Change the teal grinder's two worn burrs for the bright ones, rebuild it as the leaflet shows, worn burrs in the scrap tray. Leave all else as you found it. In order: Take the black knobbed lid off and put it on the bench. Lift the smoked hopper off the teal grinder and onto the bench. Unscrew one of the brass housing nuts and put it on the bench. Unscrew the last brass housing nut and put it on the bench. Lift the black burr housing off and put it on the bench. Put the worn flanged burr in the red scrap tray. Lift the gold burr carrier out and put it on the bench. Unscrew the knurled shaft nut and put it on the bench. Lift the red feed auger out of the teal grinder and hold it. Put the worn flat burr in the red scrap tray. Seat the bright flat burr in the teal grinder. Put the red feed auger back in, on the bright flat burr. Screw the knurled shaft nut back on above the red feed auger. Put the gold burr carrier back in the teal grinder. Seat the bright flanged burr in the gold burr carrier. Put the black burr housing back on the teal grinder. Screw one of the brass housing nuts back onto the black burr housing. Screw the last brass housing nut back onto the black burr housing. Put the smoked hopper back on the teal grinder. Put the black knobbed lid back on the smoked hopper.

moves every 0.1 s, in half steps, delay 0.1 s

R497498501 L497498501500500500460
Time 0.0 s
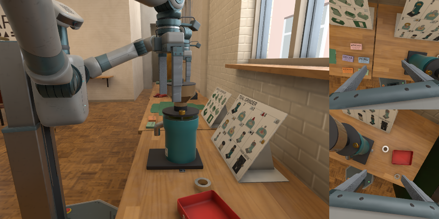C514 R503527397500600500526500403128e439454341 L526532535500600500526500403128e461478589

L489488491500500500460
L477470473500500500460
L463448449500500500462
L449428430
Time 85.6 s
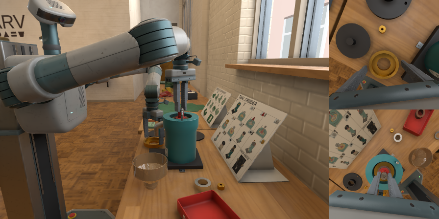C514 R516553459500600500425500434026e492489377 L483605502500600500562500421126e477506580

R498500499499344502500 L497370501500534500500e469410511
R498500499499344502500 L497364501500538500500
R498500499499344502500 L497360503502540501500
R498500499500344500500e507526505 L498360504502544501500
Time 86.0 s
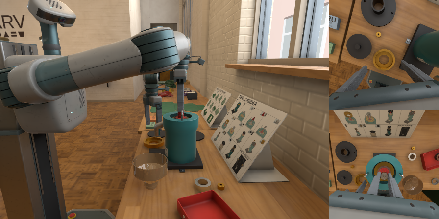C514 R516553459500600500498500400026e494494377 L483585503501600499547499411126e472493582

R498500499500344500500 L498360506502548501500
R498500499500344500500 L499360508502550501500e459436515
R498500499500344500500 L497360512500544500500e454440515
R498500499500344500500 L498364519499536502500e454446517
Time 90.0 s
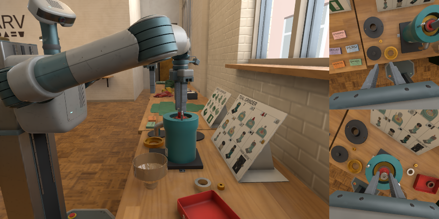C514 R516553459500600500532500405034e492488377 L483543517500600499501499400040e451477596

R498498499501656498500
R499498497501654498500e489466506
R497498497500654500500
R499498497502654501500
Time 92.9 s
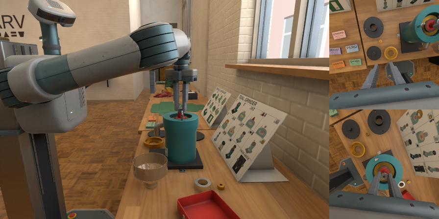C514 R516553459500600500590500457026e493492377 L483543517500600499501499400040e451477596

R498498499500344500500
R498498499500346500500e507526505
R498498499500346500500
R498498499500346500500
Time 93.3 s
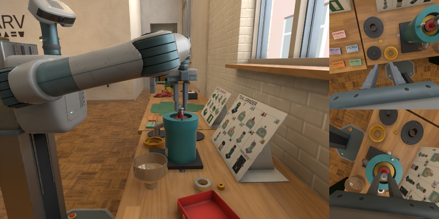C514 R516553459500600500593500538026e494496377 L483543517500600499501499400040e451477596

R498498499500344500500e505522504
R498498499500344500500
R498498499500344500500
R498498499500344500500e504516506
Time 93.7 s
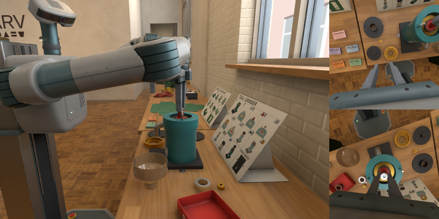C514 R516553459500600500535500594026e495500377 L483543517500600499501499400040e451477596

R498498499500344500500
R498498499500346500500
R498498499500346500500
R498498499500360500500
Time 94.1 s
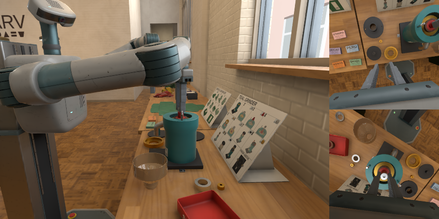C514 R516553458500600500454500589026e495502378 L483543517500600499501499400040e451477596

R498498499500436500500e501506503
R498498499500526500510e497482501
R498498499500600500508
R498498499500636500500e494468498
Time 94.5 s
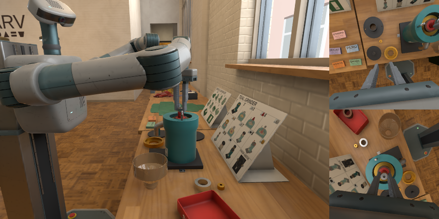C514 R516553458500600500419500558026e496504378 L483543517500600499501499400040e451477596

R499498497500650500500
R499498497500654500500
R499498497500654500500e496476500
R497498497500656500500
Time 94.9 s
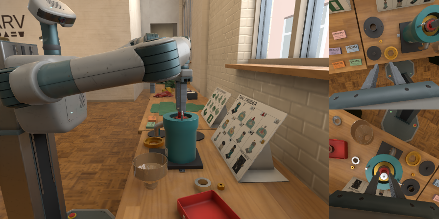C514 R516553459500600500481500598034e495499377 L483543517500600499501499400040e451477596

R497498497500656500500
R496498498501656498500
R499498497500654500500e496478500
R499498497500654500500
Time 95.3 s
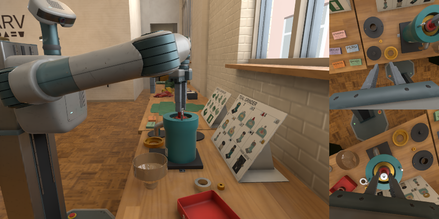C514 R516553459500600500560500580034e494496377 L483543517500600499501499400040e451477596

R499498497500654500500
R496498498500656500500e494472504
R498498499500656500500
R496496498500656500500
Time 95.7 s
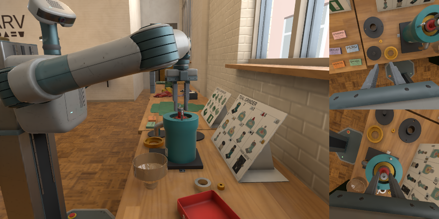C514 R516553459500600500599500510034e493492377 L483543517500600499501499400040e451477596

R496498498500654500500
R499498497501654498500e492470503
R499498497500654500500
R499498497500656500500
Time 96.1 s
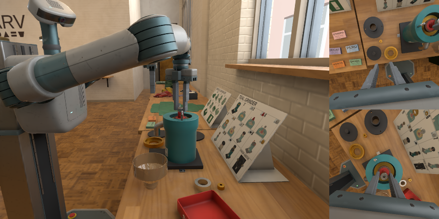C514 R516553459500600500575500433034e492487377 L483543517500600499501499400040e451477596

R497498497500656500500e489466506
R496498498501656498500
R496498498501654498500
R496498498501654498500e488464508
